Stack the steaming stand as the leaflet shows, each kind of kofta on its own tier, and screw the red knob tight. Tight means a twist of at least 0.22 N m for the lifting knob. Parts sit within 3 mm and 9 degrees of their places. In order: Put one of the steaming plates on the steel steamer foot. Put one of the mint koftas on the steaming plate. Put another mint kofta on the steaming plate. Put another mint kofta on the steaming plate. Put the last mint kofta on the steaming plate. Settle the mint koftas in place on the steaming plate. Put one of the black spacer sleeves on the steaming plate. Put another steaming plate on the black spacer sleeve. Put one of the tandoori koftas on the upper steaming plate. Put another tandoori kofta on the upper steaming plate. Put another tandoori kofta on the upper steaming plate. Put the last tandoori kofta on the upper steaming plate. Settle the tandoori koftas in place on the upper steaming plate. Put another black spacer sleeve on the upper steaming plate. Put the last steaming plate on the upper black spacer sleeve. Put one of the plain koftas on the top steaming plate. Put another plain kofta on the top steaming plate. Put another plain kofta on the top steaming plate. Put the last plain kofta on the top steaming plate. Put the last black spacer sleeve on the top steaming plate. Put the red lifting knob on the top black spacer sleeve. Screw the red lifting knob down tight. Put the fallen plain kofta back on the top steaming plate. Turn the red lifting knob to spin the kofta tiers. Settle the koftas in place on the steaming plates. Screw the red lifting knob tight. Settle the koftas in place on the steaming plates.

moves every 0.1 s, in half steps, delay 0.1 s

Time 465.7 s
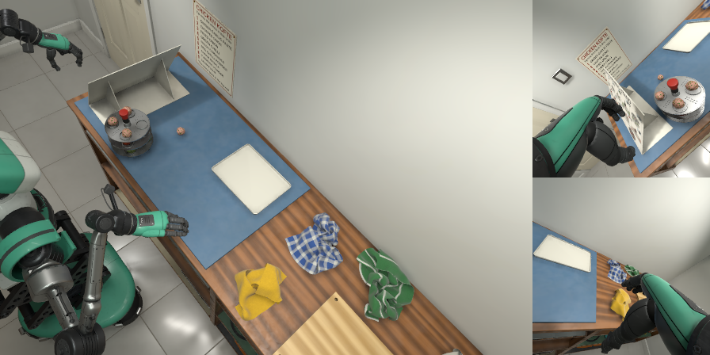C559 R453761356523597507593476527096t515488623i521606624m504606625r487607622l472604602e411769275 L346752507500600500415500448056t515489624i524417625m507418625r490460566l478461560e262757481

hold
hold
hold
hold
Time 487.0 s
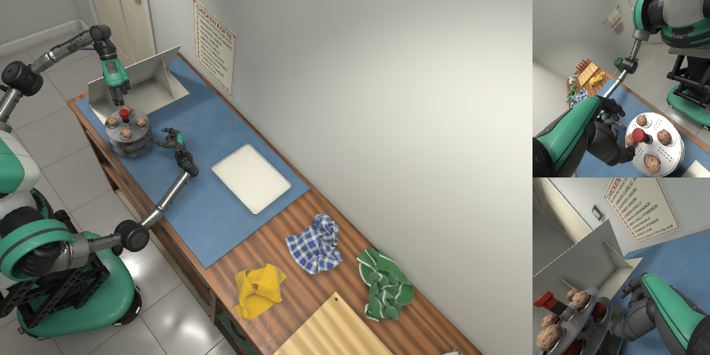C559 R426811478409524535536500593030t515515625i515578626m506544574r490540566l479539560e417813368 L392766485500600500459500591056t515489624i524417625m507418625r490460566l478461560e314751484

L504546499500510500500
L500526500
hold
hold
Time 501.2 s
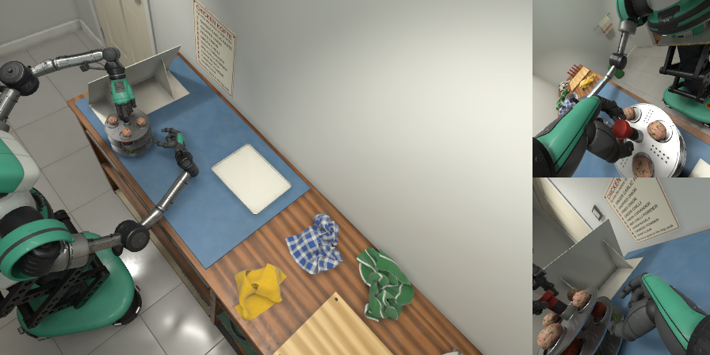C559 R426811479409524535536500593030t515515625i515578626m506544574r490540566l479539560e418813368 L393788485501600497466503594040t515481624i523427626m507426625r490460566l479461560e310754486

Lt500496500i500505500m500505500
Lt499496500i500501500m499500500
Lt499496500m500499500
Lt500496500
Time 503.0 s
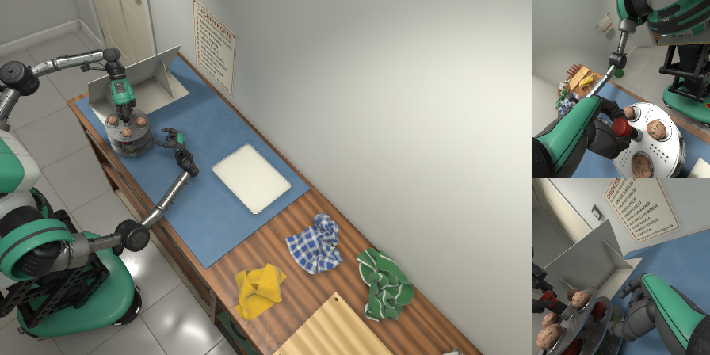C559 R426811479409524535536500593030t515515625i515578626m506544574r490540566l479539560e418813368 L393789486501600497466503594022t515469623i524432625m506432624r491460558l479460553e309754486

L499486496t504466485r499499499l500499499
L499484496
L497482494
L497480494r500498499l500499499
hold
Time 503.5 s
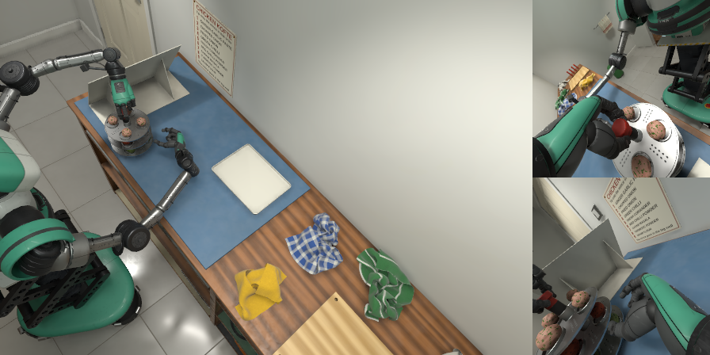C559 R427811479409524535536500593030t515515625i515578626m506544574r490540566l479539560e418813368 L392788485501600497466503594023t515470624i524432625m505432625r490459557l478459552e309754486

L497478494
hold
L497478494
hold
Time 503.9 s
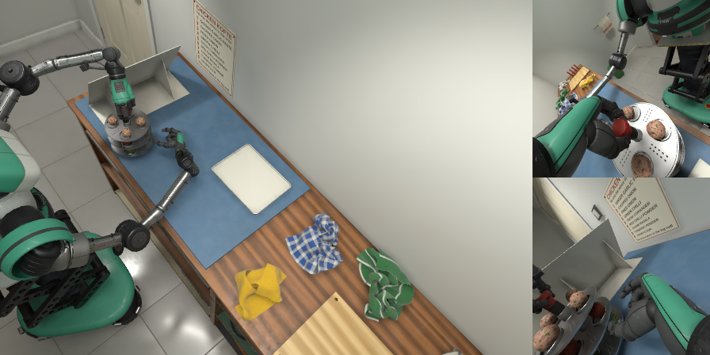C559 R427811479409524535536500593030t515515625i515578626m506544574r490540566l479539560e418813368 L392788485501600497466503594023t515470624i524432625m505432625r490457556l478458551e309754486

hold
L496480496
hold
L496480496
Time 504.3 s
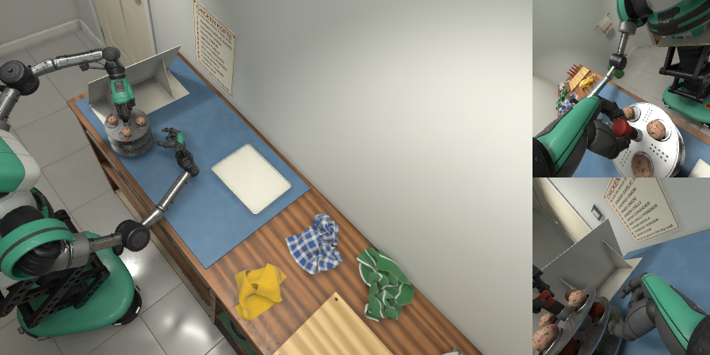C559 R427811479409524535536500593030t515515625i515578626m506544574r490540566l479539560e418813368 L392787485501600497466503594023t515470624i524432625m505432625r490457556l478458551e309754486

L499468496
L499468496499500499500e504482493
L497470494e504486496
Le500492497
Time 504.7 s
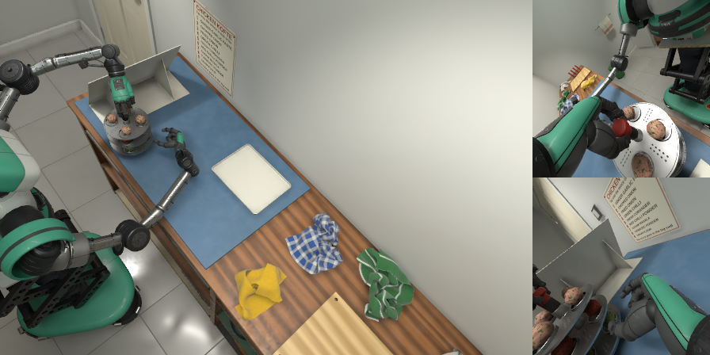C559 R427811479409524535536500593030t515515625i515578626m506544574r490540566l479539560e418812368 L393784485501600497466504594023t515470624i524431625m505432625r490457556l478458551e310753486

hold
L497484497500496500500
L497482497500494500500
L496482496499490499500
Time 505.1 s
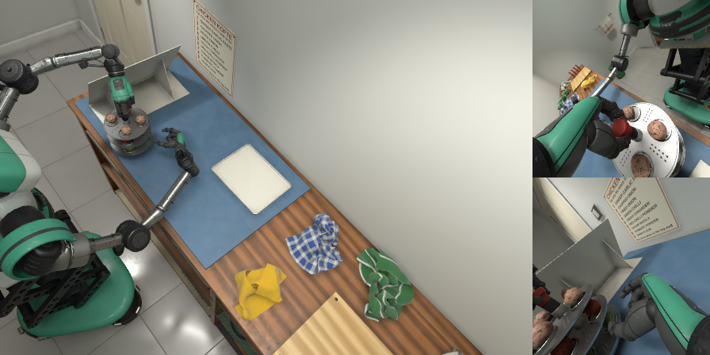C559 R427811479409524535536500593030t515515625i515578626m506544574r490540566l479539560e418813368 L393784485501600497465503593023t515470624i524431625m505432625r490457556l478458551e309752486

L496484496499484499500
L496484496499480499500
L496484496500478500500
L496482496500474500500
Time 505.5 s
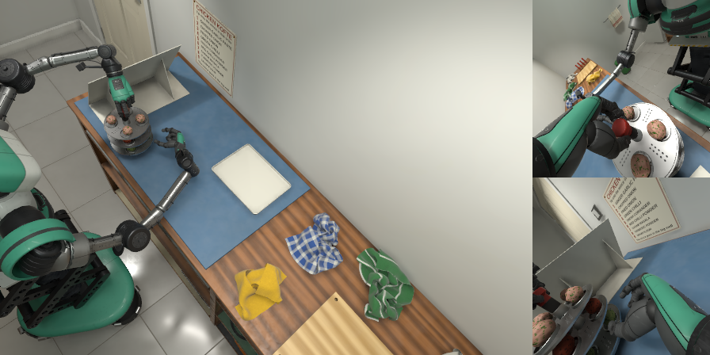C559 R427811479409524535536500593030t515515625i515578626m506544574r490540566l479539560e418813368 L392784485501600496454504589023t515470624i524431625m505432625r490457556l478458551e306752487

L494482494499470499500
L494482494500468497500
L496484496500466497500
L497484494499464499500e465494501
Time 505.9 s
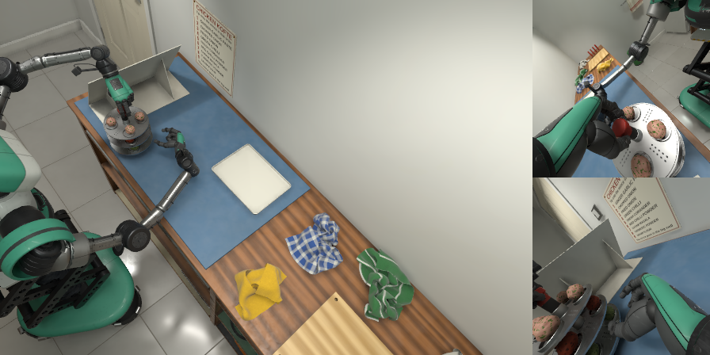C559 R427811479409524535536500593030t515515625i515578626m506544574r490540566l479539560e418813368 L392784485502600497437503578023t515470624i524431625m505432625r490457556l478458551e300752487

L497484494499462499500e463492499
L496482493500462500500e463488496
L494484494500460500500e465486495
L496482496500458497500e465488495
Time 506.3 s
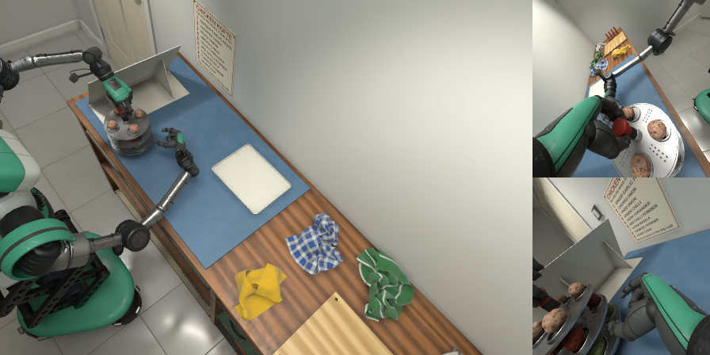C559 R427811479409523535536500593030t515515625i515578626m506544574r490540566l479539560e418813368 L392785485502600498419503559023t515470624i524431625m505432625r490457556l478458551e293751488

L497482494500458497500e465490495
L497482494500458497500e469488494
L497482494500458500500e473486492
L497484494500458500500e479486492
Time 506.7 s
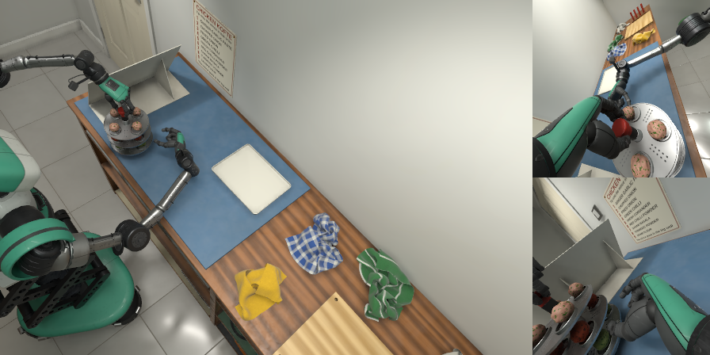C559 R427811479409524535536500593030t515515625i515578626m506544574r490540566l479539560e418812368 L392785485503600498405504532023t515469624i524431625m505432625r490457556l478458551e286750487

L497482494501460499500e482486493
L497482494500462497500e483482491
L496482496500464497500e486482491
L497482494501464499500e492482491
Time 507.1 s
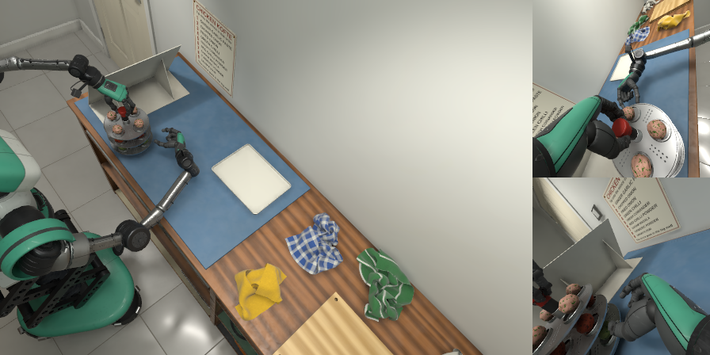C559 R427811479409524535536500593030t515515625i515578626m506544574r490540566l479539560e418813368 L392785484503600499400503506023t515469624i524431625m505432625r490457556l478458551e282747485

L497482494501466499500e495482491
L499484496500468500500e497482491
L499482496500472500500e502482493
L497484494500476500500e502484493
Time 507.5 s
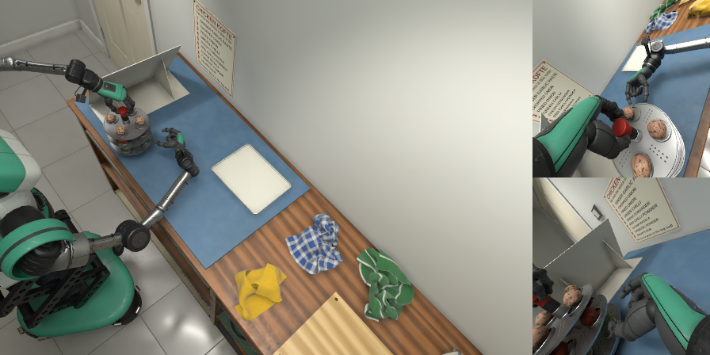C559 R427811479409524535536500593030t515515625i515578626m506544574r490540566l479539560e418813368 L392785484503600500402503482023t514469624i524431625m505432625r490457556l478458551e281744484

L497480494501480499500e500486494
L496484496501482499500e500488494
L497482494501486499500e502490496
L497484494501492499500e502490496
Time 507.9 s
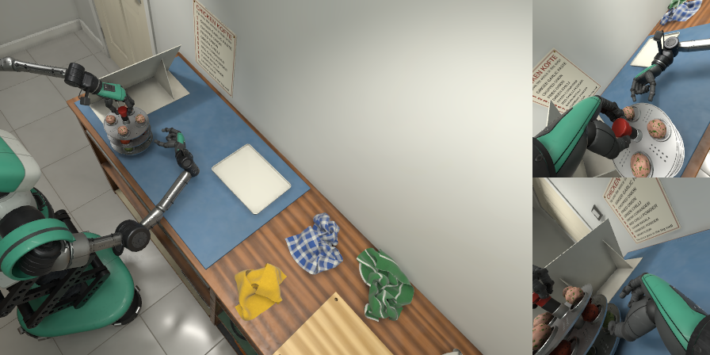C559 R427811479409524535536500593030t515515625i515578626m506544574r490540566l479539560e418813368 L392784484503600500405503469023t514469624i524431625m505432625r490457556l478458551e282742483

L499482496501496499500e502492496
Le500494497
hold
hold
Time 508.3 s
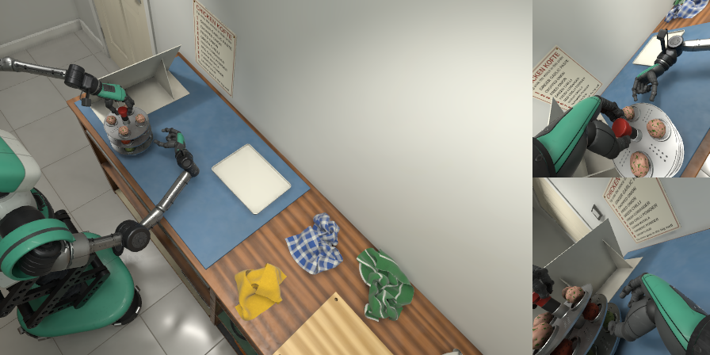C559 R427811479409523535536501593030t515515625i515578626m506544574r490540566l479539560e418813368 L392785484503600501406503466023t514469624i524431625m505432625r490457556l478458551e282741483

hold
hold
hold
hold
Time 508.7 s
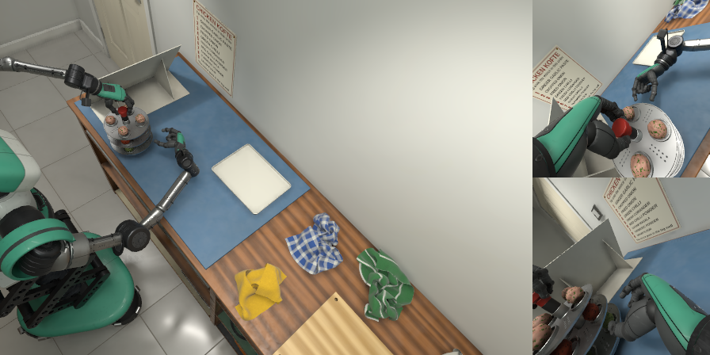C559 R427811479409524535536500593030t515515625i515578626m506544574r490540566l479539560e418813368 L392784484503600501406503466023t514469624i524431625m505432625r490457556l478458551e282741483

L496482493
L495480491
hold
hold
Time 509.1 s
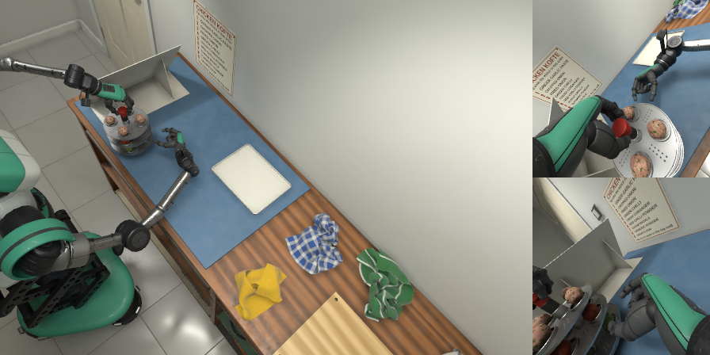C559 R427811479409524535536500593030t515515625i515578626m506544574r490540566l479539560e418813368 L392784483503600501406503466023t514469624i524431625m505432625r490457556l478458551e282741483

hold
hold
hold
hold
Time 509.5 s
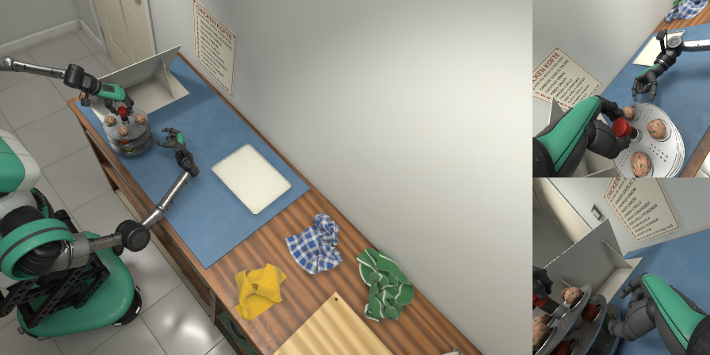C559 R427811479409524535536500593030t515515625i515578626m506544574r490540566l479539560e418813368 L392784483503600501406503466023t514469624i524431625m505432625r490457556l478458551e282741483

hold
hold
hold
hold
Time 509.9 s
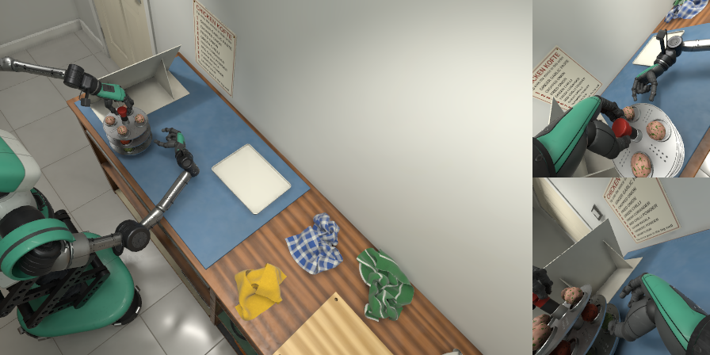C559 R427811479409524535536500593030t515515625i515578626m506544574r490540566l479539560e418813368 L392784483503600501406503466023t514469624i524431625m505432625r490457556l478458551e282741483

hold
hold
hold
hold
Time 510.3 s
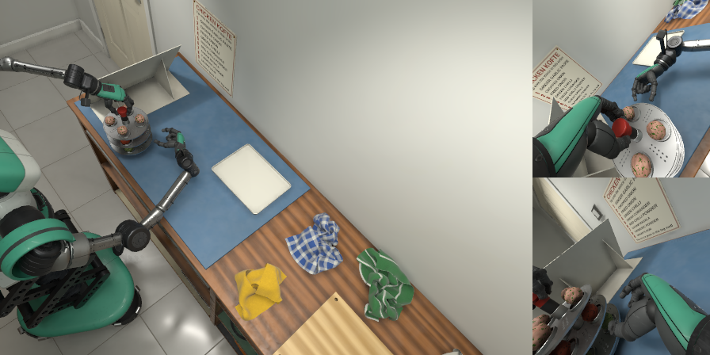C559 R427811479409524535536500593030t515515625i515578626m506544574r490540566l479539560e418813368 L392784483503600501406503466023t514469624i524431625m505432625r490457556l478458551e282741483

hold
hold
hold
hold
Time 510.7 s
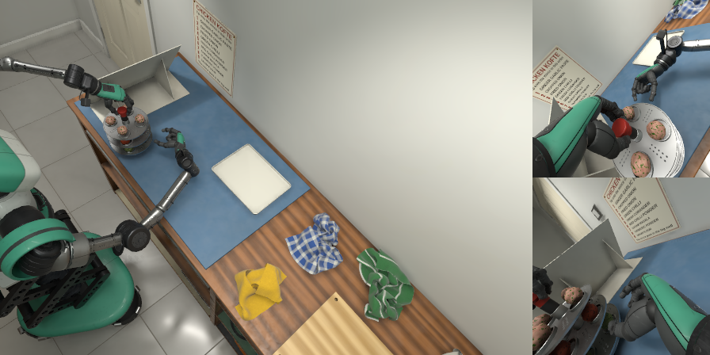C559 R427811479409524535536500593030t515515625i515578626m506544574r490540566l479539560e418813368 L392784483503600501406503466023t514469624i524431625m505432625r490457556l478458551e282741483

hold
hold
hold
hold
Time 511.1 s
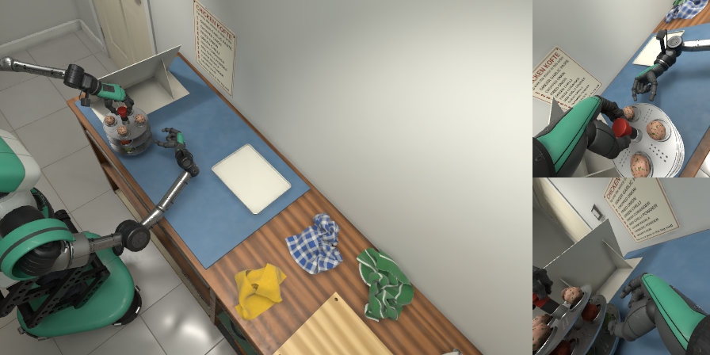C559 R427811479409524535536500593030t515515625i515578626m506544574r490540566l479539560e418813368 L392784483503600501406503466023t514469624i524431625m505432625r490457556l478458551e282741483

hold
hold
L497484497501498499500
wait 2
L497482494
L497482494501498499500
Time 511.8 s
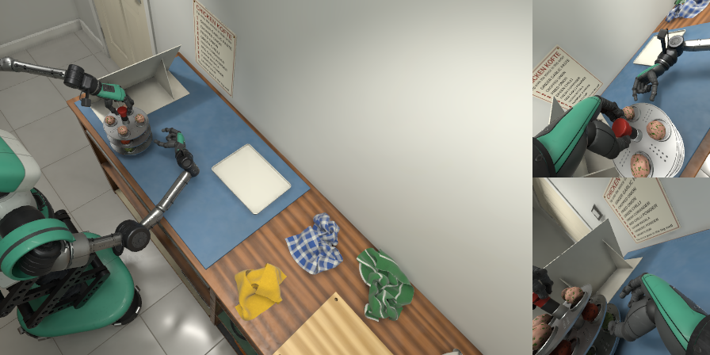C559 R427811479409524535536500593030t515515625i515578626m506544574r490540566l479539560e418813368 L392784484503600501406503465023t514469624i524431625m505432625r490457556l478458551e282741483

L497482494501496499500
L497484494501494499500
L497484494501494499500
L497484497501492499500
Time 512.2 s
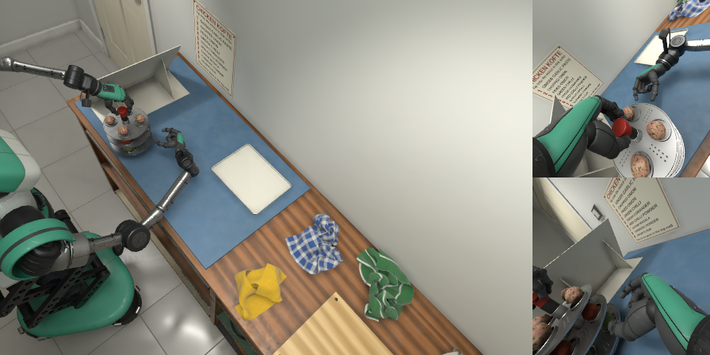C559 R427811479409524535536500593030t515515625i515578626m506544574r490540566l479539560e418813368 L392784483503600501407503463023t514469624i524431625m505432625r490457556l478458551e282741482

L497482497501492499500
L497484497501490499500
L497484494501490499500
L497484494500488500500e507502502
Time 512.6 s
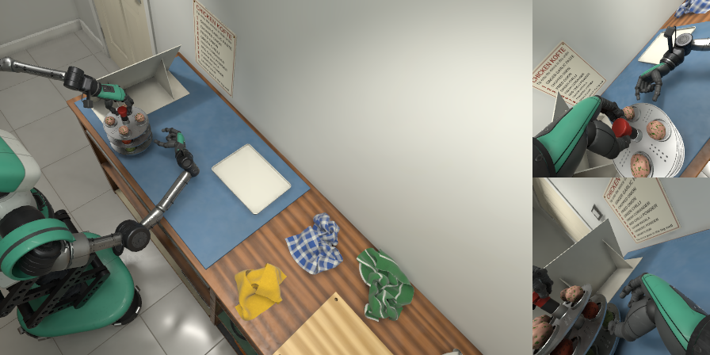C559 R427811479409524535536500593030t515515625i515578626m506544574r490540566l479539560e418813368 L392784484503600502409504458023t514469624i524431625m505432625r490457556l478458551e282740482

L497482494500486500500
L499484496501482499500
L499484496501482499500
L497484494501482499500
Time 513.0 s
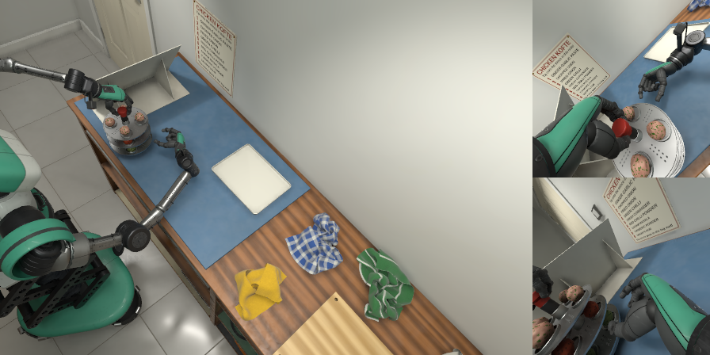C559 R427811479409524535536501593030t515515625i515578626m506544574r490540566l479539560e418813368 L392784483503600502414503449023t514469624i524431625m505432625r490457556l478458551e284740482

L497484494501480499500
L497484494501478499500
L499484496501476499500
L499484496501476499500
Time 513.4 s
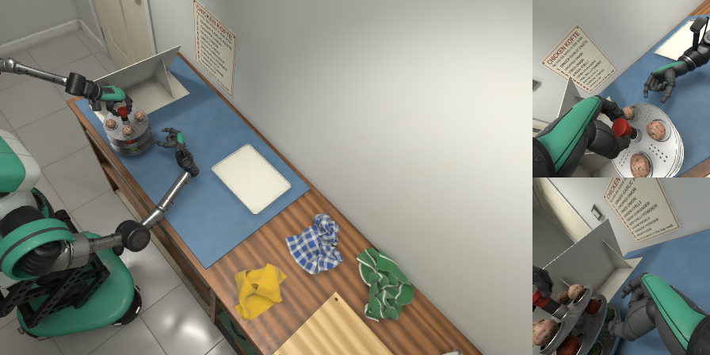C559 R427811479409524535536500593030t515515625i515578626m506544574r490540566l479539560e418813368 L392785483503600502422503438023t514469624i524431625m505432625r490457556l478458551e286738481

L499484496500474500500
L499484496500474500500
L497486494503472500500
L497486494503472500500e524478488
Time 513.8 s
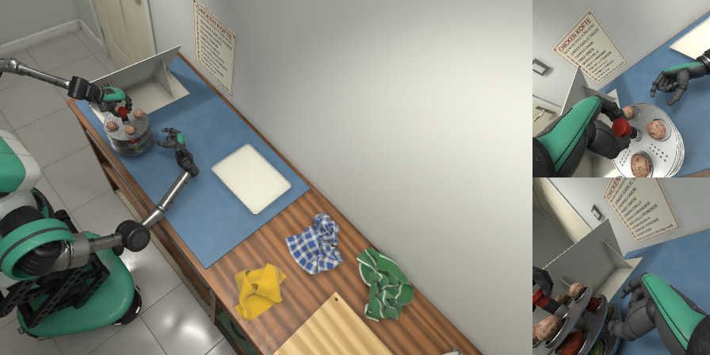C559 R427811479409524535536500593030t515515625i515578626m506544574r490540566l479539560e418813368 L392785483502600502434503425023t514469624i524431625m505432625r490457556l478458551e289735480

L497486494501472499500e526478486
L499484496501470499500e526478486
L499486496500470500500e529482486
L499484496500470500500e530482485
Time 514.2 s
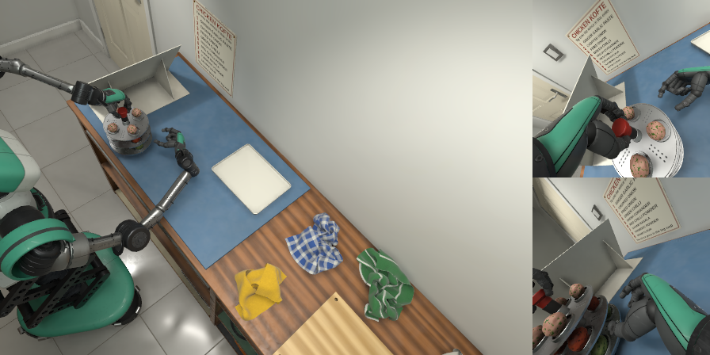C559 R427811479409523535536500593030t515515625i515578626m506544574r490540566l479539560e418813368 L392785483502600503450504413023t514469624i524431625m505432625r490457556l478458551e294732478

L499486496501470501500e530484485
L499484496503470500500e529484484
L499484496503472500500e529484484
L499484496501472499500e527486485
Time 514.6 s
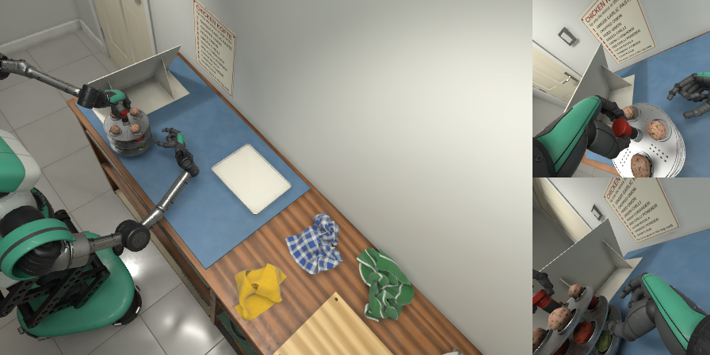C559 R427811479409523535536500593030t515515625i515578626m506544574r490540566l479539560e418813368 L393785483501600503470503405023t514469624i524431625m505432625r490457556l478458551e300729476

L499484496501472499500e527486485
L499486496500472500500e526490486
L499486496501474501500e526490486
L499486496503476500500e524492488
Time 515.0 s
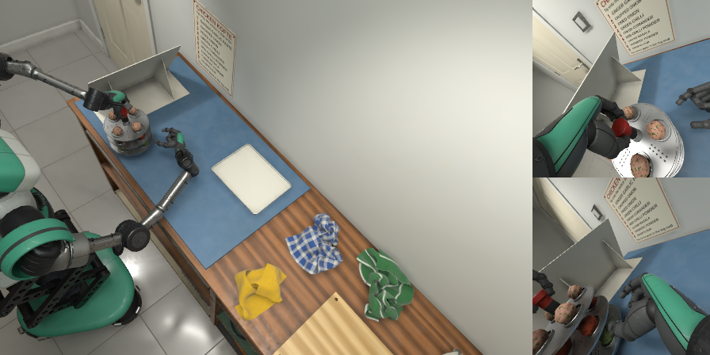C559 R427811479409524535536500593030t515515625i515578626m506544574r490540566l479539560e418813368 L393786483500600503489503401023t514469624i524431625m505432625r490457556l478458551e306727474

L497484497501476499500e521492488
L497484497500478500500e521494488
L497484497501478501500e521494488
L497486494501480501500e520496489
